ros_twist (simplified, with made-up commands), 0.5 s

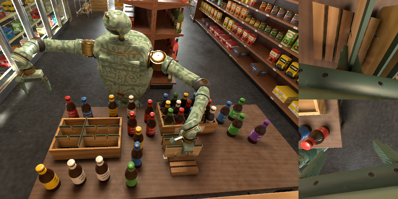R 444 -384 269, 0 1 -100, 50 -87 -1, 110. L 475 501 88, 0 1 -100, -94 -34 0, 4. Base. Camera 1008 396 898, -73 -15 -66, -26 96 6

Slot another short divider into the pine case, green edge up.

right_twist: {linear: {x: 0.000, y: 0.000, z: 0.000}, angular: {x: 0.00, y: 0.00, z: 0.00}}
right_gripper: {position: 0.110}
left_twist: {linear: {x: 0.000, y: 0.000, z: 0.151}, angular: {x: 0.00, y: 0.00, z: 0.00}}
left_gripper: {position: 0.000}
cmd_vel: {linear: {x: 0.000, y: 0.000}, angular: {z: 0.000}}
